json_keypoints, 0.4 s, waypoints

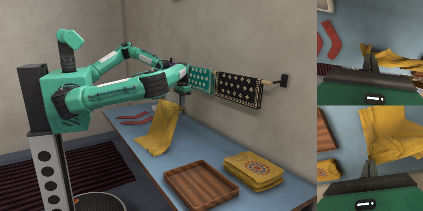R 648 -105 261, 1 1 -100, -25 97 1, 3. L 594 117 256, 0 0 -100, 25 -97 0, 3. Base. Camera 278 -1190 637, 20 93 -31, 98 -22 -3
{"right": {"points": [646.9, -107.2, 381.2, 650.5, -116.8, 261.1, 644.7, -94.1, 261.4]}, "left": {"points": [593.9, 117.7, 375.7, 596.5, 106.0, 255.7, 590.7, 128.3, 255.6]}, "base": [0.0, 0.0, 0.000]}

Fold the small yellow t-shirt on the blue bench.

{"right": {"points": [604.0, -117.5, 436.0, 606.6, -125.8, 315.9, 601.5, -105.9, 316.2]}, "left": {"points": [548.9, 109.3, 431.4, 550.7, 98.9, 311.4, 545.5, 118.8, 311.4]}}
